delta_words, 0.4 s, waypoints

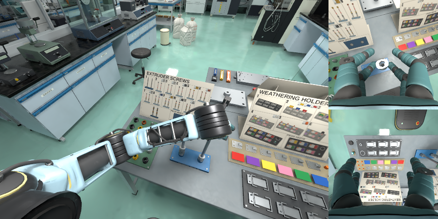R 501 255 72, 0 100 0, -95 0 32, 112, tips 19 -66 131, 19 66 131, -19 66 131, -19 -66 131. L 189 402 300, 38 77 51, 80 0 -60, 36, tips 19 26 131, 19 -26 131, -19 -23 134, -19 18 133. Base. Head 19 46. Camera 687, 0 72 70, 100 0 0

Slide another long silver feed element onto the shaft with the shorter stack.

R right 0 L left 4 down 123 near 6 tipaway 13 ccw 3 tipright 9t500500500i500500500m500510498r500488496 B500500500
